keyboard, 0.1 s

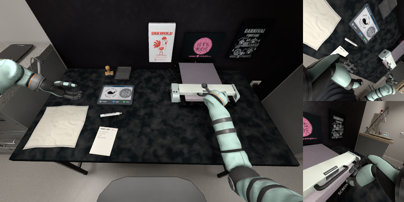R 345 557 464, -4 83 55, 97 -10 23, 13, tips 12 26 104, 17 52 105, 3 52 105. L -303 394 367, 100 -1 0, -1 -100 0, 30, tips 12 -18 104, 18 -61 105, 4 -61 105. Base. Head 0 48. Camera 676, 0 79 62, 100 0 0

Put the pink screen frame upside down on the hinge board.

R> s2 i1 e4 j1 middle 0 1 0
